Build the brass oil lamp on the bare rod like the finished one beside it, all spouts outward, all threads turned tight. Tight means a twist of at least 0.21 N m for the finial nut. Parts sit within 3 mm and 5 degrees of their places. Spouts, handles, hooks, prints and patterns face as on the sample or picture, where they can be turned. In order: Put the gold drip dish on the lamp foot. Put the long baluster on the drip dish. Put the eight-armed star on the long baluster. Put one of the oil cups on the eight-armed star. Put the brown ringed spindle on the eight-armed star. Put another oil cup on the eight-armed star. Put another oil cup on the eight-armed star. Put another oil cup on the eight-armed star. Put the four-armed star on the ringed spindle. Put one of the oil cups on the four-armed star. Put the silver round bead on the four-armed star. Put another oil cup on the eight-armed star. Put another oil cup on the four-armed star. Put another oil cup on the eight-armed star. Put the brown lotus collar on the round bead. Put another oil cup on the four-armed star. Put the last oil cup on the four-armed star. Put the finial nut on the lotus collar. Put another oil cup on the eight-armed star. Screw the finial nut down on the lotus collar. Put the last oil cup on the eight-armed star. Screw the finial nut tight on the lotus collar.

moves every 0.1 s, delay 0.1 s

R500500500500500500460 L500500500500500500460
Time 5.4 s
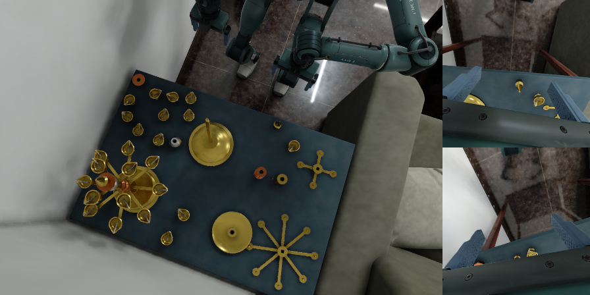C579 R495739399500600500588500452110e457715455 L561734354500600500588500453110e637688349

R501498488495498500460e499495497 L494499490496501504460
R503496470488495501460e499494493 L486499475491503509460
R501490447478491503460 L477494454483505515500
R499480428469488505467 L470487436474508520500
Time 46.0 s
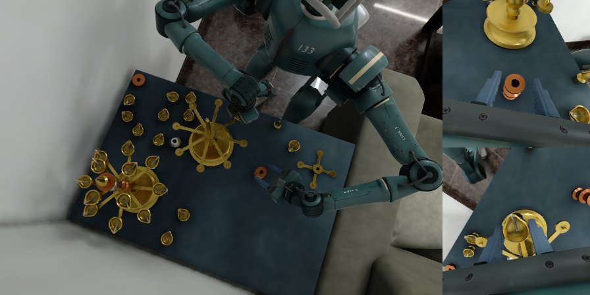C579 R519735324499600501549501413040e470687379 L538757280444564552568501573049e640705270

L497513503
hold
L500502500
hold
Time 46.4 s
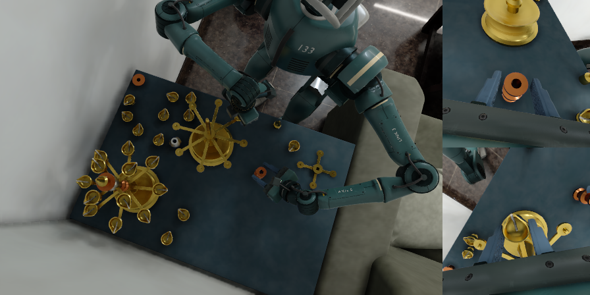C579 R519737324499600501549501413040e470687379 L536762281444564552568501573049e638706269

hold
R500500500500500499514 L500500500500500500460
L500500500500500500460
R500500500500500500500 L500500500500500500460
L500500500500500500464
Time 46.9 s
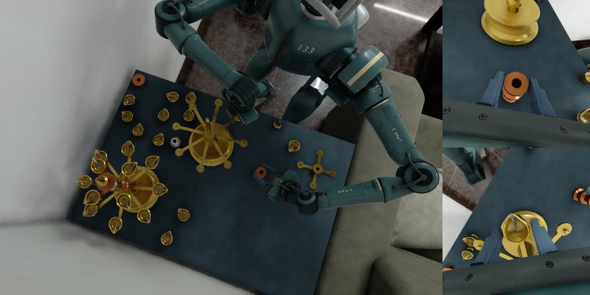C579 R519737324500600501549501413051e470688379 L536762281444564552568501573036e638706269

R500498500 L500498500
R500490500 L500489500
R499480500500503500500e502487503 L498477501
R494472503500515500500e501481508 L495463503
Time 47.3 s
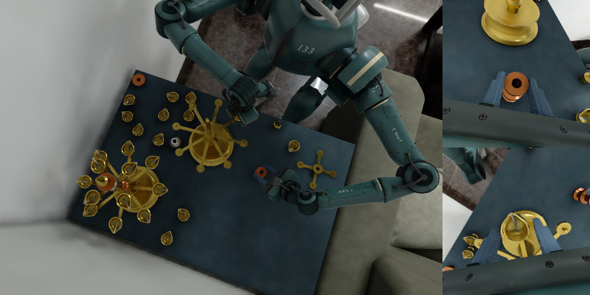C579 R519735324500600501549501413054e470687379 L536761281444564552568501573036e639706269

R487470506500529500500e498480513 L491451505
R480477510500538500500e494482519 L486444509
R474484513500544500500 L481441512
R471492514500546500500 L479443514
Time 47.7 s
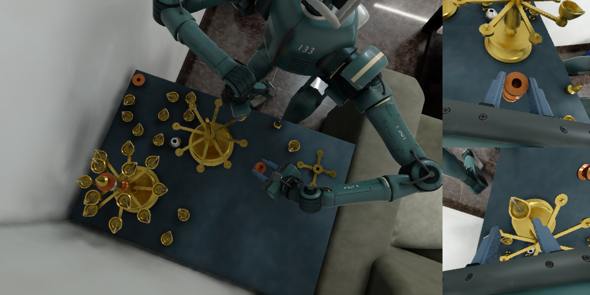C579 R512723327500600501505501400054e468677387 L532738285444565552568501573036e636700268

R470497514500547501500 L477443514e478479494
R470501515500546501500 L477443514e478474496
R470502515500545500500 L478444514
R470504516500545500500 L479444513
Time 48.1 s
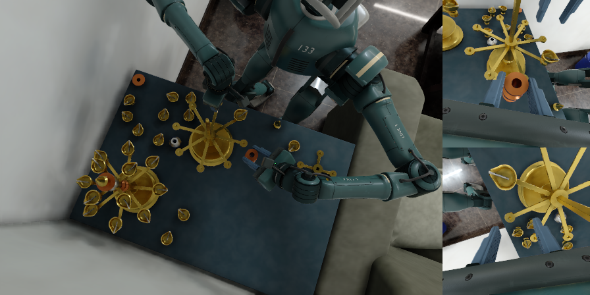C579 R499721333501600500439501421054e463675399 L522713291444565552568501573036e626690266

R470505515500546501500 L480443513
R470507514500546501500e494497525 L479443514
R471511514500545500500e495498524 L476447515
R472515514500546500500 L469452520
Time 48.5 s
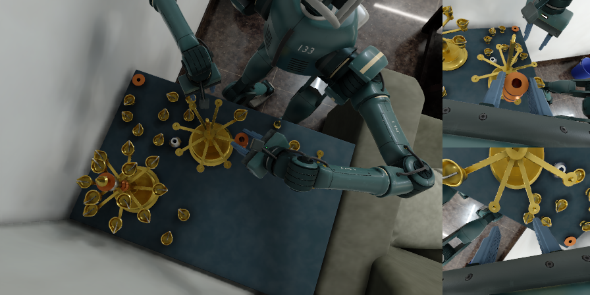C579 R488724339501600500405501470054e460675408 L514691296444565552569500573036e616681267

R474518513500546501500 L463460524e461471512
R476520512500546501500 L462476525e463477512
R478522512500545500500 L466491523e469486510
R478524511500546500500 L476505516
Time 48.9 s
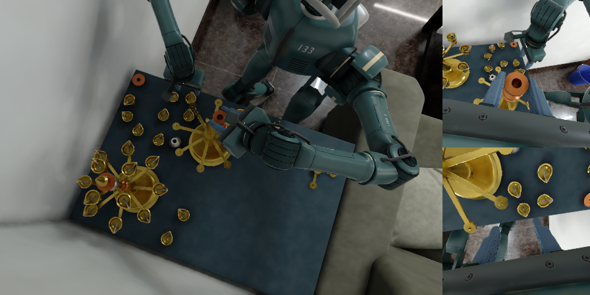C579 R475732346501600500411501546054e458677419 L498674308444565552569500573036e596668273

R479525510500546501500 L488512508
R481525509500546501500 L497509502
R482526510500546500500e498506510
R482528510500546500500e498506508
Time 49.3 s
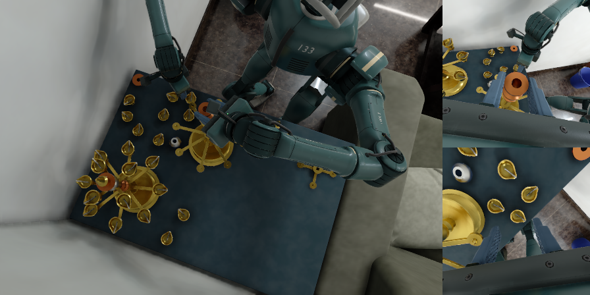C579 R467742349501600500453501588054e456680423 L493678311444564552569500573036e594668273

R484529508500545501500e497508507
R486531507500544501500e497509504
R488531506500540500500e497509502
R492526504499526500500
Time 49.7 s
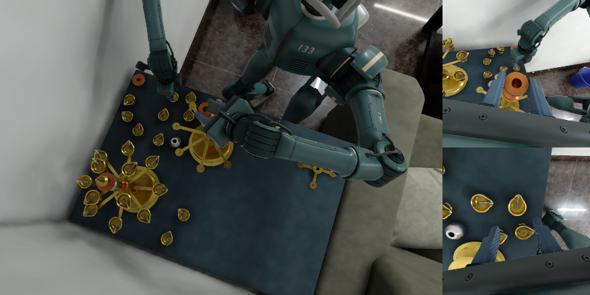C579 R460757353501600500527500596054e455684426 L493678311444564552569500573036e594668273

R496520502500512501500
R500511501
R500503500500501500500
hold
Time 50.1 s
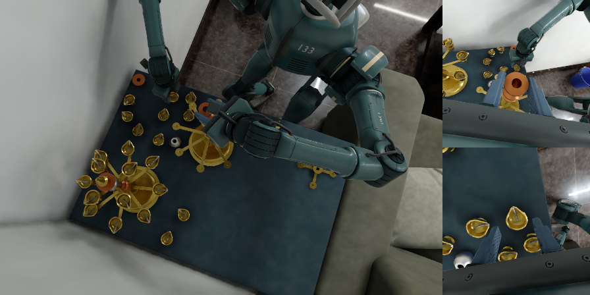C579 R458764354500600500544500590054e454686425 L493678311444564552569500573036e594668273

hold
R501507500 L500507500
R501514500 L499514500
R501518500 L499518499
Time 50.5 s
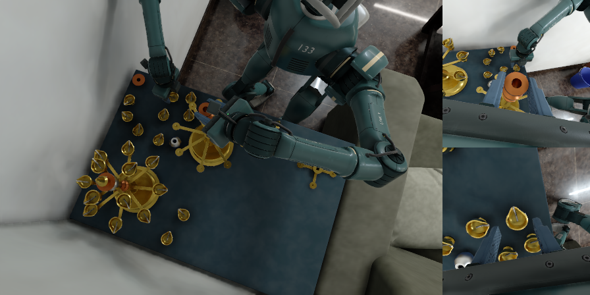C579 R458765354500600499544501590054e454687425 L493679311444564552569501573036e594669272

R500517500 L500518499
R501516500 L501523500
R501513500 L500529500
R500507500 L500538500e505515493
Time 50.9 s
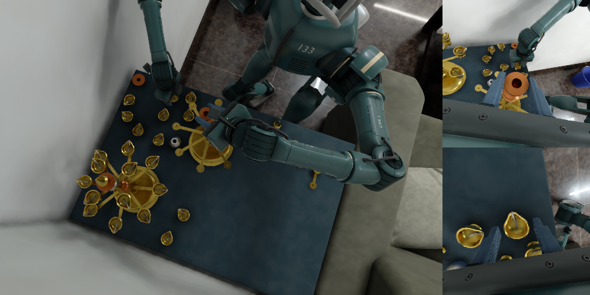C579 R458773354501600499544500590054e453691423 L493690311444564552569501573036e596674269

L500547500e505516493
L500549500e504517493
L501545500e502516494
L501535500
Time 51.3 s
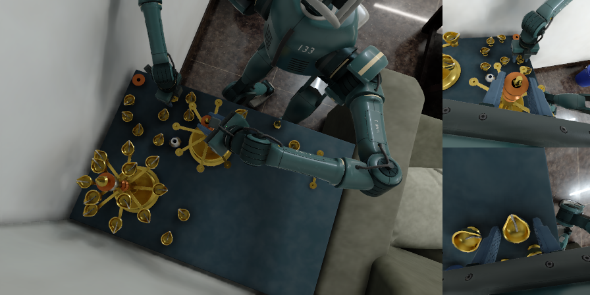C579 R458774354500600499544500590054e453691423 L492707311444564552568501573036e597680267

L500524500
L500516500
L500512500
L500506500
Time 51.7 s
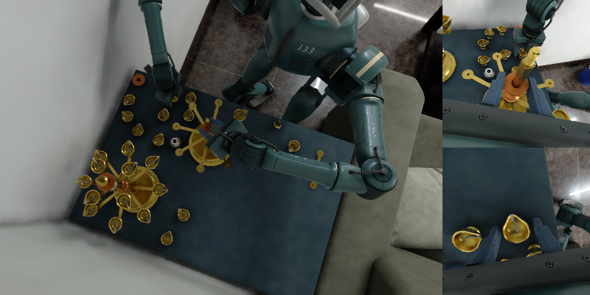C579 R458774354500600499544500590054e453691423 L492720311444564552568500573036e597685265

hold
hold
R500500500500500500460 L501499500500500500513
R500500500500500500460
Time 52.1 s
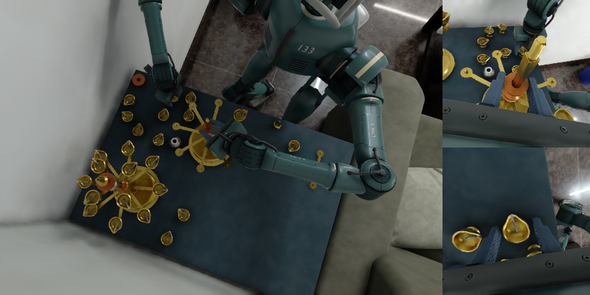C579 R458774354500600499544500590053e453691423 L492721311444564552568501573037e597685265

R500500500500500500460 L500500500
R500500500500500500460
R500500500500500500490
R500500500500500500490
